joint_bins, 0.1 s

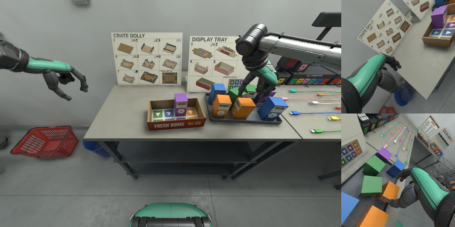R joints 110 50 -98 92 69 -115 129, 537 -333 144, -1 0 -100, -5 -100 0, 68, tips 15 5 124, 24 88 126, 6 88 125, -10 40 66, -21 39 60. L joints 109 88 -87 113 96 -65 -1, 488 341 187, 0 0 -100, -90 44 0, 42, tips 15 -19 124, 24 -75 125, 7 -75 125, -10 -40 66, -21 -39 59. Torso joints 210. Base. Head 0 38. Camera 158 0 437, 67 0 -74, 0 -100 0

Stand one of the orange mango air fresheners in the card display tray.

130 129 121 132 130 133 132 180 128 128 128 128 128 128 128 128 128 128 128 128 128 128 128 128 128 128 128 128 128 128 111 128 128 128 128 128 128 128 128 128 128 128 128 128 128 128 128 128 128 128 128 128
